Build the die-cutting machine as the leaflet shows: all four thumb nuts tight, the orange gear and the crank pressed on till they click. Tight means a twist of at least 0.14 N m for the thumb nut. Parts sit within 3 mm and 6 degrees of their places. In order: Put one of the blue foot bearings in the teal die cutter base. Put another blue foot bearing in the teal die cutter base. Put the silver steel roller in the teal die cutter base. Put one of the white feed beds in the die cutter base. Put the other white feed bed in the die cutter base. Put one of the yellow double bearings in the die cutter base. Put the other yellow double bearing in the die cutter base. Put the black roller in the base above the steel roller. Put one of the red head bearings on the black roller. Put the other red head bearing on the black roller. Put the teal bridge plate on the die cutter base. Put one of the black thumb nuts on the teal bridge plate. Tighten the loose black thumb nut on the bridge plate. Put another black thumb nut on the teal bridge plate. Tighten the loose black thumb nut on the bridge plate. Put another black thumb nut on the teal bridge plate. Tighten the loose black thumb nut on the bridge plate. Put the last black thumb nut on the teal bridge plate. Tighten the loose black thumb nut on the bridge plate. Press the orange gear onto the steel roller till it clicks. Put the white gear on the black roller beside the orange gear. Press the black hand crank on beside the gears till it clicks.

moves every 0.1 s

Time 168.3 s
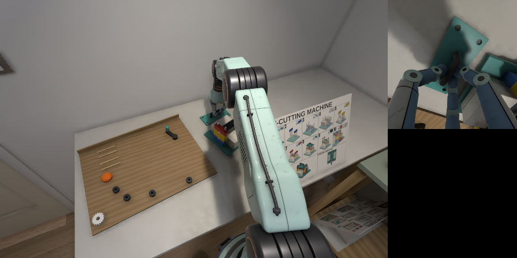C548 R529670432500600500548500413008t500481647i507505648m493505648e531575352 E461548

Rt500511495i488492491m512492491
Rt500516492i482489485m518488485
Rt500517492i481488485m519488485
hold
Rt500510495i482493488m518492488
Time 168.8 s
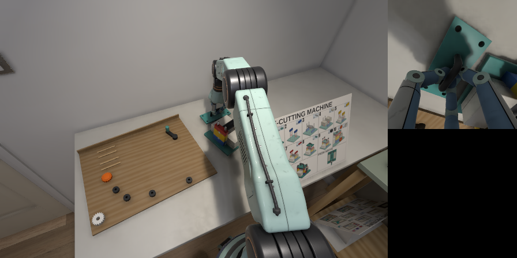C548 R529670432500600500548500413000t500489644i506500644m495500645e531575352 E461548

hold
hold
hold
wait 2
R500498500
hold
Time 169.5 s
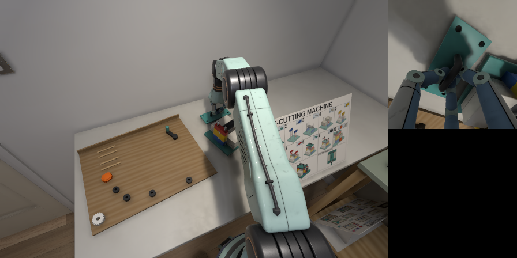C548 R529670432500600499548500413000t500489644i506500644m495500645e531575352 E461548

hold
hold
R500491500
R500481499
R502468496
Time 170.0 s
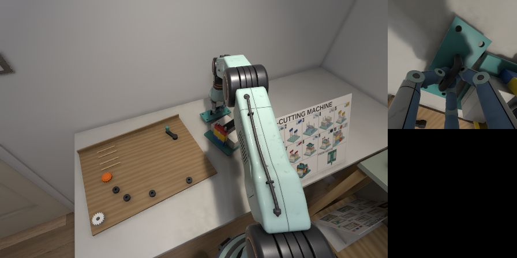C548 R529666432500600500548500413000t500489644i506500644m495500645e531572351 E461548

R504458490500499500500
R509453480500497501500
R513453469500495501500
R515453463500495500500
R516453461500495500500
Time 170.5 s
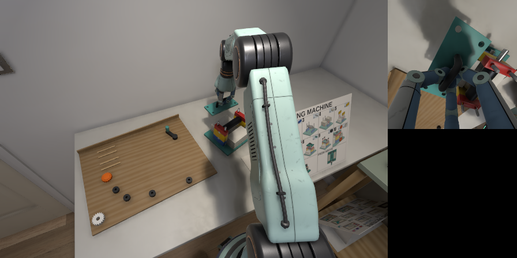C548 R534642420499600501553501416000t500489644i506500644m495500645e533547339 E461548

R516454461499494500500
R516456462499494500500
R514462467499495500500
R511472472499496500500
R508493481
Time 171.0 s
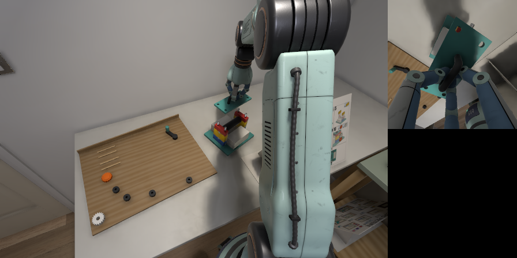C548 R542621401499600501561502421000t500489644i506500644m495500645e535527320 E461548

R505514490499499500500
R502524496
R500525499
R500523500t500494503i498502502m501502502
R500518500
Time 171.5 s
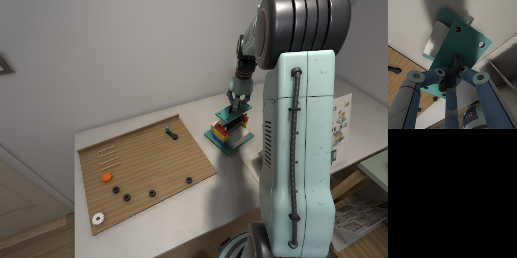C548 R543632398499600500562501422000t500488644i506501645m495501645e536529322 E461548

R500509500t500498501i498502499m503501499
R500503500t500508496i489496492m511495492
Rt500516492i483491487m518490486
Rt500516491i481490486m519489485
R499500499500499500500t500514493m518490487
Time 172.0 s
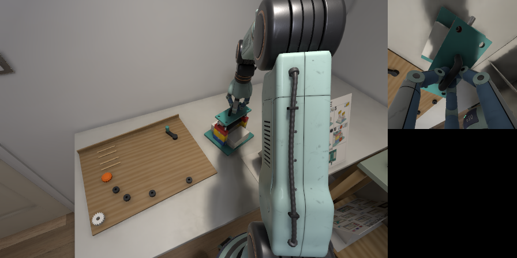C548 R543635398499600501562501422000t500489644i506501645m495501645e536530323 E461548

R496501496500495500500t500505497i490497493m510496492
R493501492500491500500t500495501i504505499m495505499
R488503485500484500500t500487503i514511502m485511502
R484505479500477500500t500486503i515511503m485511503
R480506476500472500500t500489501i514508502m486508502
